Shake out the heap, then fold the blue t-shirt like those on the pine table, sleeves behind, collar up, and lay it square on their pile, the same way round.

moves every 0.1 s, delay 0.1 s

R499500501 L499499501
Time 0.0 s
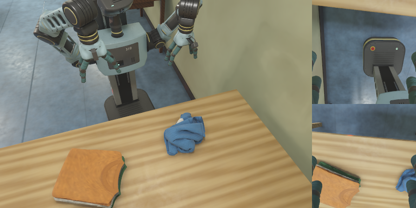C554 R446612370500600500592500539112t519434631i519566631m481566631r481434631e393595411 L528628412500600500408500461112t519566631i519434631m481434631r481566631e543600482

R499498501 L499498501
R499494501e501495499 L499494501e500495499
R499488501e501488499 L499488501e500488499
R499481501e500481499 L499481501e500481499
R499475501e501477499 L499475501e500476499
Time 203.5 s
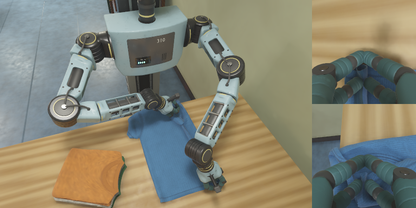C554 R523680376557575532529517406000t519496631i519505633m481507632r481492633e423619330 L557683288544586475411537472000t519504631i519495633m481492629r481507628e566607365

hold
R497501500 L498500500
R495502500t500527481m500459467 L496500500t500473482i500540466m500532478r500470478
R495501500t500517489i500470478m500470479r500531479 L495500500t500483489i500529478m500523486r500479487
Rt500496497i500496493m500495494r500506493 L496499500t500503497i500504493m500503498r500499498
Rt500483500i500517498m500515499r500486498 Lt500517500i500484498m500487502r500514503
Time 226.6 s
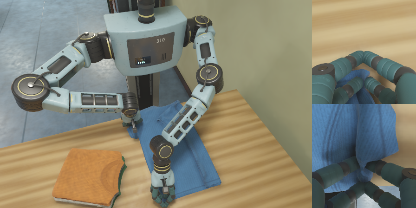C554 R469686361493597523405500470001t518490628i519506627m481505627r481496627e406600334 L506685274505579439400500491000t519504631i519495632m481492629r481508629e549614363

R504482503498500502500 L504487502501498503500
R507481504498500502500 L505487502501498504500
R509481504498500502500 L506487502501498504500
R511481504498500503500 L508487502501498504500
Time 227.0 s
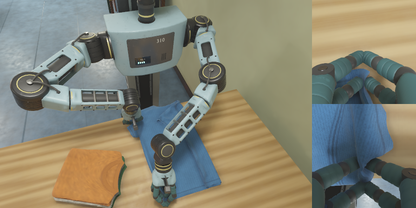C554 R470681362491597521405498470001t518490628i519506627m481505627r481496627e407598334 L507682274504580440401497489000t519504631i519495632m481492629r481508629e551612363

R513482505498500503500 L509488503501498504500
R515483506 L510489504502498504500
R517484507499500502500 L511489504502498504500
R518485507498500502500 L512490504501498504500
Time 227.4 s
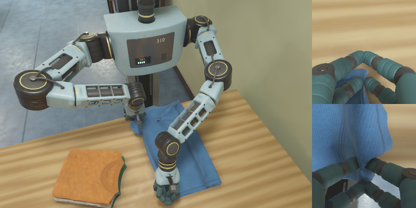C554 R474675363488597519405494470001t518490628i519506628m481505627r481496627e412594332 L509678275502581441401492487000t519504631i519495632m481492629r481508629e556609363

R520486507498500503500 L514491505501498504500
R521487508498500503500 L515492505501498504500e516491503
R523489508 L515492505501498504500e515491503
R523490509498500502500 L515493505501498504500e515494503
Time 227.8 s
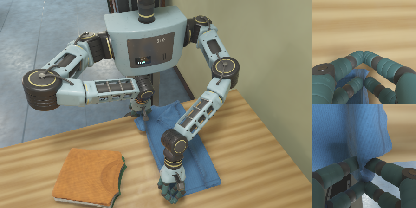C554 R480670365485597517405491471001t518490628i519507628m481505627r481496627e421592330 L514675276499582442402488484000t519504631i519495632m481492629r481508629e561607364

R523492509498500502500e531494498 L515495506501498504500
R524494509498500502500e534494500 L516496506501498504500
R524496508498500502500 L516497505501498504500
R525498508498500502500 L516498505502498504500
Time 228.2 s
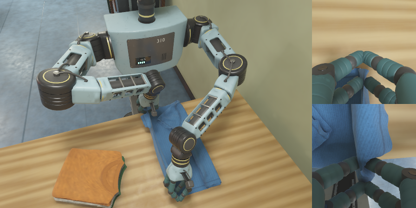C554 R488667367482597515405487471001t518490628i519507628m481505627r481496627e432589329 L519673278497582443403484482000t519504631i519495632m481492629r481508629e567605366

R524499508498500502500 L516500505502498504500
R523501509 L515501505501498504500
R522503508498500502500 L515502505501498504500
R521505508 L514503505501498504500
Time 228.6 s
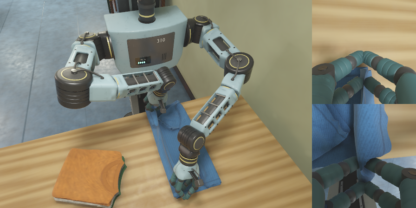C554 R497667370480597513406484471001t518490628i519507628m481505627r481496627e443589330 L524673279494583445404479479000t519504631i519495632m481492629r481508629e573605367

R520507508498500502500 L513504505501498504500
R519509508498499502500 L513505505501498504500
R518510507498499502500 L512506504501498504500
R516511506498500502500 L511507504
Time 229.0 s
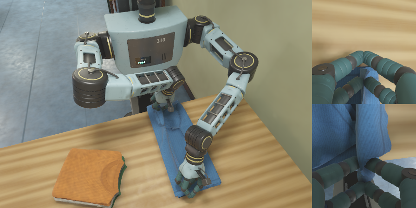C554 R504669372477597511406481471001t518490628i519507628m481505627r481496627e453591332 L529674280491583445406475477000t519504631i519495632m481492629r481508629e577606369

R514513505498500502500 L509508503501499504500
R512514505 L508509503501498504500
R510515504498500501500 L506510503500498504500
R508516504498500502500 L506510503500498504500
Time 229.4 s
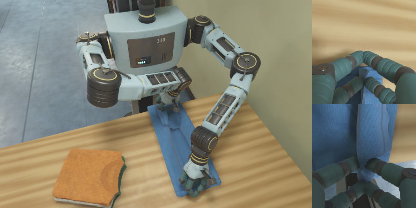C554 R509673374474596509407478471001t518490628i519507628m481505627r481496627e461593334 L532677281488583446408471475000t519504631i519495632m481492629r481508629e580608371

R505517503498500502500 L504511502500499504500
R503517502498499502500 L502510502501499504500
R501512501 L501507501
R500506501
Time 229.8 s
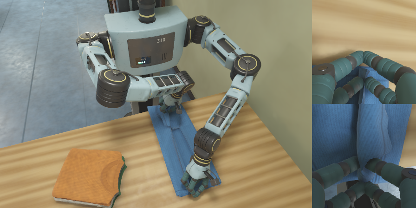C554 R511679375472596507408474471001t518490628i519507628m481505627r481496627e466597336 L534681282485583446410466473000t519504631i519495632m481492629r481508629e582610372

hold
hold
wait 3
R499500500 L498500501
R498500500
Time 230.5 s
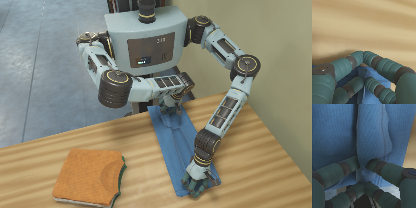C554 R512681375471596506408474471001t518490628i519507628m481505627r481496627e467597336 L534682282485583447410466473000t519504631i519495632m481492629r481508629e582611372

hold
L499499500
hold
hold
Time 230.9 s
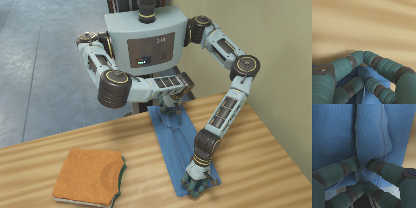C554 R511681374471596506408474471001t518490628i519507628m481505627r481496627e467597336 L534682281485583447410466473000t519504631i519495632m481492629r481508629e581611372

L499499501
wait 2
R499500501 L502500502
R499501501 L504501503
L506502503
R500501501i500470479r500528480 L506501503t500474482i500541466m500532477r500467476
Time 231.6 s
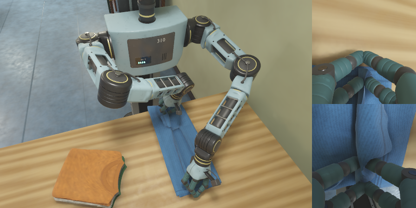C554 R511681374471596506408474471001t518490628i519507628m481505627r481496627e467597336 L535682282485583447410466473000t519504631i519495632m481492629r481508629e582611372

R503498501501500497500t500513494i500479487m500481488r500519488 L505500502t500483489i500530478m500523486r500476485
R506496501501500495500t500499501i500499499m500501500r500499500 L503499502t500502497i500506493m500504497r500496497
R505496500501500495500t500489503i500514503m500516504r500483504 Lt500515500i500487498m500489502r500511501
Rt501486503i500518503m500517503r500482504 Lt500516501i500484500m500486503r500514502
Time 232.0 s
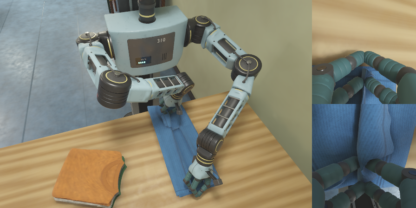C554 R513681375474596507407477471002t518489628i519507628m481507628r481494627e466597336 L537683282485583447410466473000t519507630i519495631m481492628r481508629e583611373

Rt501487502i500518503m500515503 Li500485501m500484503r500516502
R500499501t500495501i500509501m500508501 Lm500492502r500508502
Lm500497500
Ri500499500 Lr500499500
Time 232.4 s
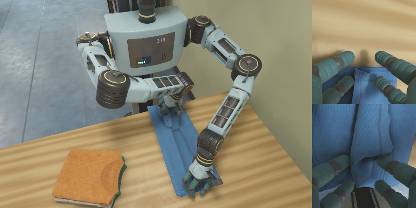C554 R513680374476597507407479471032t519476631i519524631m481522631r481478631e466597336 L537683282485583447410466473025t519521631i519480631m481478631r481522631e583611373

R500500501500500499500i500500501m500501500r500498500 L500499502t500501500i500498500r500500499
R505500501501500496500 L502498502501500497500r500500499
R510501501502500493500t500499500i500501500m500502500r500498500 L506497503501499494500t500502500i500498500m500498500r500501500
R514501501503500490500m500501500 L508497503502500491500
R515501502504500489500t500498500i500501500m500502500r500499500 L508497504503500490500t500502500i500498500m500498500r500502501
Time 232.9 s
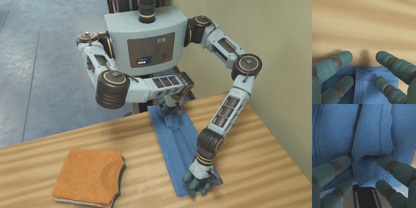C554 R515680375479598508406483470031t518476631i519524632m481523631r481476631e465597335 L538682283487584447409468472028t519522631i519478631m481478631r481522631e583610373

R515500502504500488500t500499500i500501500m500501500 L508497504503500490500r500502500
R515500502503500489500 L508496504503500491500t500502500i500498500m500498500r500502500
R516499503503500490500 L509494504503500492500r500502500
R516499504502500493500 L509491504503500494500t500502500i500498500m500498500r500502500
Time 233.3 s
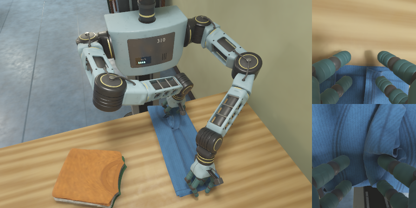C554 R520681375491599512405495470034t518475631i519525631m481525631r481475631e463599334 L541682284495586450407478471031t519524631i519476631m481476631r481524631e582608372

R517499504502501494500 L510488504503500495500
R517499504501501495500 L510488504503500496500t500502500i500498500m500498500r500502500
R516499505501500495500 L510488504504500496500i500498500r500502500
R515497503501500495500t500499500i500501500m500501500r500499500 L510487504504500496500i500498500m500498500r500502500
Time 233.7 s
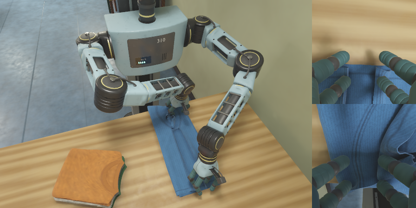C554 R527681376500599515405504470034t518475631i519525631m481525631r481475631e464600334 L545678285502588453405487471036t519526631i519474631m481474631r481526631e582605372

R509491499500500496500 L512487505503500496500
R503485493498500497500t500498500i500502500m500502500r500498500 L514486506503500497500t500501500m500498500r500502500
R499480489496500498500r500498500 L516485506503500497500i500499500r500501500
R497478487495501498500t500498500i500502500m500502500r500497500 L517485506503500498500t500502500i500498500r500501500
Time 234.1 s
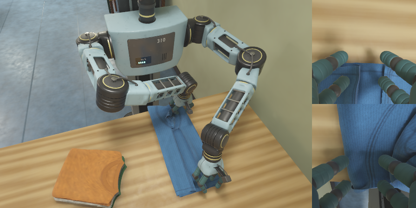C554 R531678376504599515405508470036t518474631i519526631m481526631r481475631e464600335 L549674286506590456405492471039t519527631i519473631m481473631r481527631e584602373

R497477487495501498500r500498500 L517485507503500498500r500501500
R496477487495501499500t500498500i500502500m500502500r500498500 L517485507503500498500m500499500
R496477487496500499500m500502500 L517485507504500497500r500501500
R497478487496500499500t500498500i500503500m500503500r500498500 L516485507t500501500i500499500m500498500r500502500
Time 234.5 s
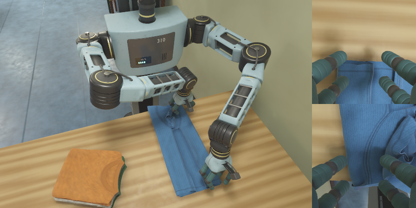C554 R530671371507599509405509471039t518472631i519528631m481527631r481472631e461594334 L555669288508591460405495470042t519529631i519471631m481472631r481528631e587600376

R497477487495500499500i500502500m500502500 L516484507503500498500
R497479488495500499500 L515485506503500498500m500499500
R497485492 L511490505
R498492496
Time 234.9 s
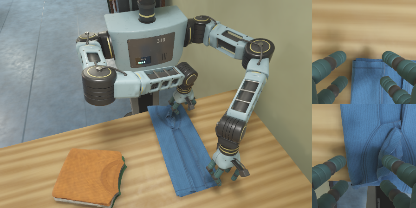C554 R530664367508600505405509470043t518470631i519530631m481530631r481471631e458590334 L560665290510592463405498470043t519530631i519471631m481470631r481530631e590597378

hold
hold
hold
R495502500501500497500 L499499501
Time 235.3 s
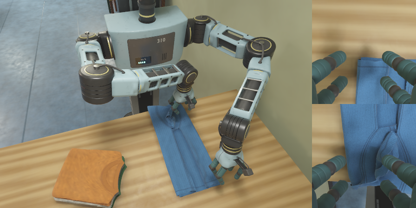C554 R529661365508600503405509470043t518470631i519530631m481530631r481471631e457589334 L563663291511593464404500470043t519530631i519470631m481470631r481530631e590597378

R491505500501500495500e485500495
R486507500502500493500
R483509500503500491500
R481510500503500490500
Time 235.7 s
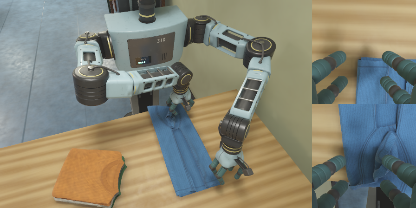C554 R527663365514599504406514470043t518470631i519530631m481530631r481470631e453589332 L563663291511593464404500470043t519530631i519470631m481470631r481530631e590597378

R480511500503500489500
R479511501504500489500
R479512501504500489500
R480512501504500489500
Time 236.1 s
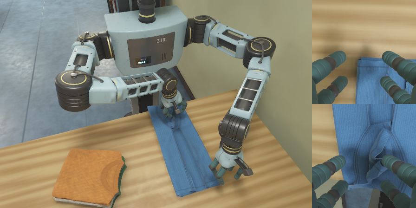C554 R521666365525597508408526471043t518470631i519530631m481530631r481470631e441591329 L563663291511593464404500470043t519530631i519470631m481470631r481530631e590597378

R481511500503500490500
R484509501503500491500
R486509501502500493500
R491511501
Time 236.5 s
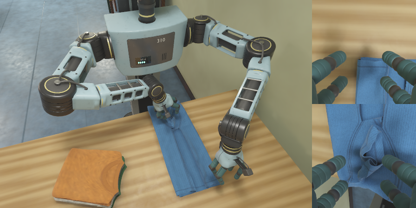C554 R515670365537592511412538472043t518470631i519530631m481530631r481470631e429596329 L563663291511593464404500470043t519530631i519470631m481470631r481530631e590597378

R494514501501500498500
R497518501
R498521500e502510499
R498521500
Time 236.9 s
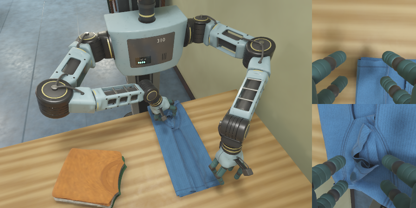C554 R513675365540591513414542473043t518470631i519530631m481530631r481470631e425600329 L563663291511593464404500470043t519530631i519470631m481470631r481530631e590597378

R499519501
R503512502
R508506504
R512501505
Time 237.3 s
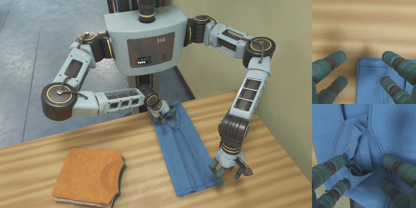C554 R513681365540591513414542473043t518470631i519530631m481530631r481470631e426603328 L562663291511593464404500470043t519530631i519470631m481470631r481530631e590597378

R515500506
R517499506
R519499507
R521499507
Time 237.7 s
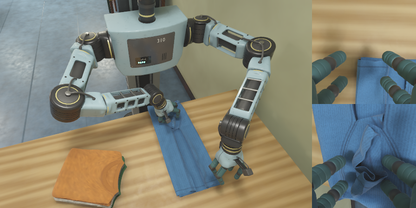C554 R518682366540591513413542473043t518470631i519530631m481530631r481470631e431604328 L563663291511593464405500470043t519530631i519470631m481470631r481530631e590596378

R522500508
R522500508e524501501
R522499508
R521499507
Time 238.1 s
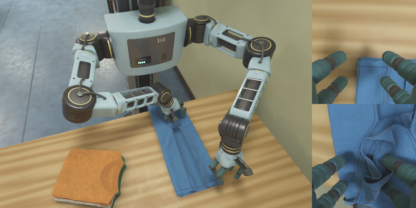C554 R526682369540591513413542473044t518470631i519530631m481530631r481470631e440606328 L563663291511593464405500470043t519530631i519470631m481470631r481530631e590597378

R521499507
R519500507
R518500506
R515499506
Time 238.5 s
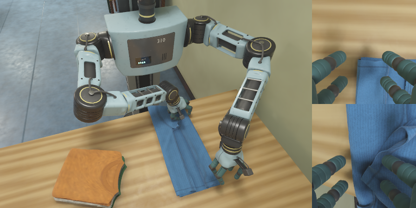C554 R533682371540591513413542473044t518470631i519530631m481530631r481470631e447606329 L563663291511593464404500470043t519530631i519470631m481470631r481530631e590597378

R513498505
R509491502499500501500
R507483498499500502500
R507475495498500504500
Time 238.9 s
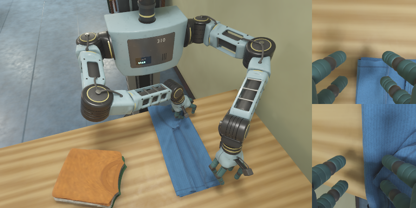C554 R538680372539591513413541473044t518470631i519530631m481530631r481470631e452607330 L563663291511593464404500470043t519530631i519470631m481470631r481530631e590597378

R507471493498500505500
R507470494498500505500
R505473495499500504500
R503482497
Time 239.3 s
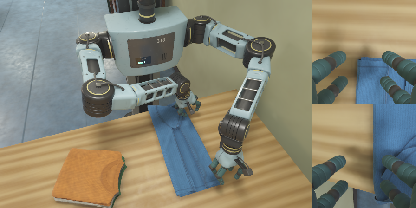C554 R540671370534593511411536472044t518470631i519530631m481530631r481470631e455601331 L563663291511593464405500470043t519530631i519470631m481470631r481530631e590597378

R501490499
hold
R499499501
hold
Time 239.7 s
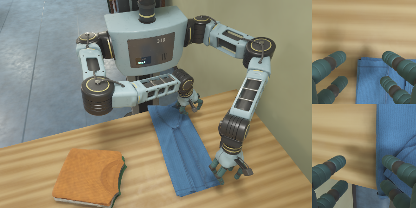C554 R541667369533594511410535472044t518470631i519530631m481530631r481470631e455599331 L563663291511593464404500470043t519530631i519470631m481470631r481530631e590597378

hold
R499500502500500501500 L499500501501497501500
R499500504501500502500 L499501500502494503500
R499501506502500502500 L499502500503490505500
R499501507503499502500 L499503500503488506500
R498501507503499503500 L498503500504487507500
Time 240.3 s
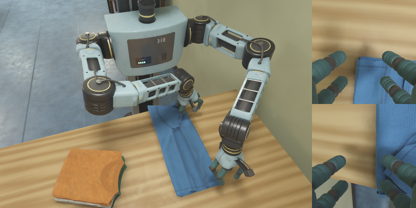C554 R541668370531594512410533472044t518470631i519530631m481530631r481470631e456599332 L563664291510594467406497465043t519530631i519470631m481470631r481530631e589597377

R498501508503499503500 L498504499504486508500
R498501508504499504500 L498504499505485509500
R499501509504499503500 L499504500505483509500
R499501510504499504500 L499504500505482509500
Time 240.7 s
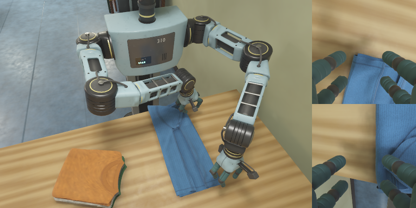C554 R540668372528595516409531472044t518470631i519530631m481530631r481470631e457601332 L562665291506596473414491450043t519530631i519470631m481470631r481530631e587599376

R499501510504499504500 L499505500505482509500
R498501511504498504500 L498505499505481510500
R498502511505498504500 L498505499505481510500
R498502511505498504500 L498506499505480511500
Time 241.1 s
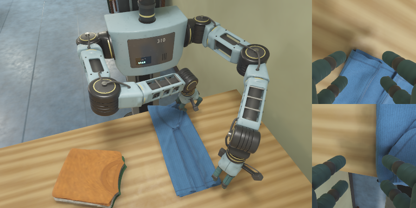C554 R540669376523595521408528473044t518470631i519530631m481530631r481470631e459602333 L562667290500598479428486432043t519530631i519470631m481470631r481530631e585601374

R498502510505499504500 L499506500506480511500
R498501511505499504500 L499506500506480511500
R498501511505499504500 L499506500506480511500r500499500
R499501512504498504500 L498505499506480511500
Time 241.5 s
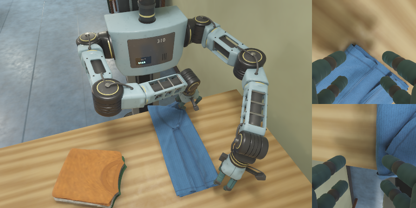C554 R540669379518595526407525472044t518470631i519530631m481530631r481470631e461604333 L562669290493599485446483418043t519530631i519470631m481470631r481530631e583604372

R498502511504498504500 L499506499506480511500
R498502511504498505500 L499505500505480510500
R498502511505499505500 L499506500505480510500
R498502511505499504500 L499506500505480510500
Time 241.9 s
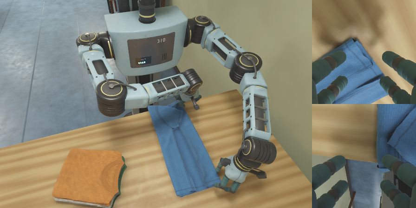C554 R539670383512594532407522472044t518470631i519530631m481530631r481470631e464606334 L561672289482598489472484405043t519530631i519470631m481470631r481529631e580608371

R498502510505499504500 L498505500505481510500
R498502510504499504500 L498505501505482510500
R499501510504499504500 L498505501505483509500t500499500m500501500
R499501509504499503500 L499504501505483509500
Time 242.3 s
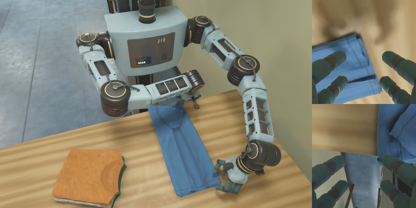C554 R539671386507593537406518472044t518470631i519530631m481530631r481470631e466608336 L561674289473596490496488401043t519530631i519470631m481470631r481529631e579610371

R498501509504499503500 L499504501505484508500
R498501508503499503500 L498504500504485508500
R498501508503499503500 L498504500503487507500
R499501507502499502500 L498503501503488507500
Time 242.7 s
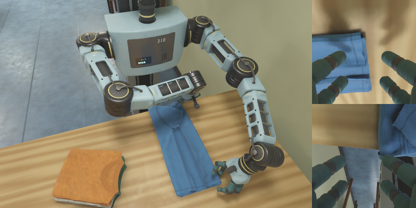C554 R539671389503591542405516471044t518470631i519530631m481530631r481470631e468610337 L561676289465593489516495401042t519529631i519470631m481471631r481529631e579612371

R499501506502499502500 L499503502503490506500
L499505501502493504500
L499507501
L498511501
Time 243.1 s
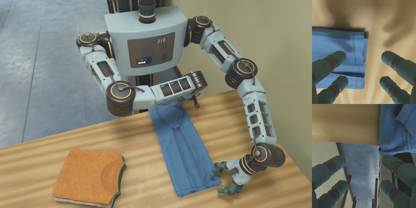C554 R539672391500590544405514471044t518470631i519530631m481530631r481470631e469611338 L561677289460591488529500404042t519529631i519470631m481471631r481529631e579614371

L498513502
L498515502
L499514502
L499513502
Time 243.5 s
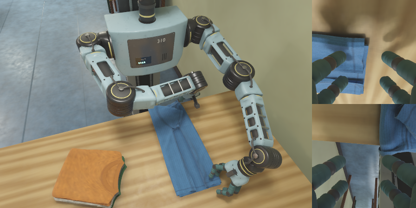C554 R538672391499590544405514471044t518470631i519530631m481530631r481470631e469611338 L560682288459590488529500404042t519529631i519470631m481471631r481529631e577617371

L499511502t500499500i500501500
L498507503t500495499i500507499m500506499r500493499
L498503504t500495500i500505500m500505500r500495500
L498502505
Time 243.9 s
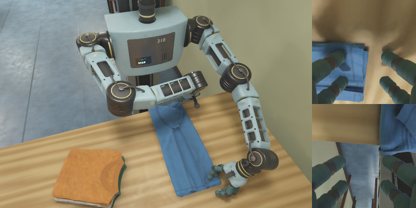C554 R538672391499590544405514471044t518470631i519530631m481530631r481470631e469611338 L560685289459590488530500404041t519528631i519471631m481472631r481528631e575619370

L498502504t500495499i500507499m500507499r500493499
L498501504t500487496i500520494m500520494r500480494
L498501504t500496500i500504501m500504500r500496500
L498501505t500499501i500502501m500500501r500500501
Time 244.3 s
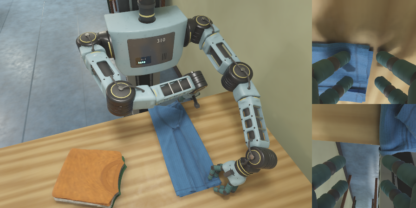C554 R538672391500590544405514471044t518470631i519530631m481530631r481470631e469611338 L560686290459591488530501404026t519520630i519478630m481481630r481519630e577618371

L498500505t500498500i500504500m500504500r500496500
L498500506t500487495i500516494m500519492r500481492
L498500505t500479490i500526486m500531483r500469483
L498500505t500478489i500530482m500531480r500469480
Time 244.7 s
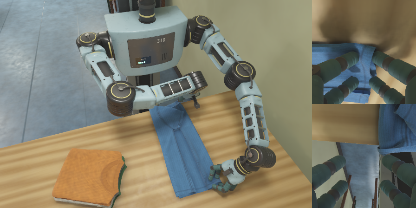C554 R538672391500590544405514471044t518470631i519530631m481530631r481470631e469611338 L560686291459591488530500404010t519514629i519488628m481489629r481511629e580618373

L497499505t500482490m500526483r500474483
L498498505t500481490i500526483m500526482r500474482
L498497505i500527483m500527482r500473482e503495500
L498497504
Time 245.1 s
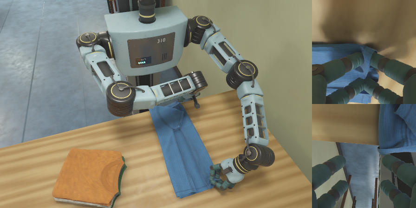C554 R538672391500590544405514471044t518470631i519530631m481530631r481470631e469611338 L559686292459591488530500404000t519509627i519493626m481495626r481505626e583618374

Lt500480489i500527482m500527481r500473481
Lr500472480
hold
Lm500528480
Li500527481
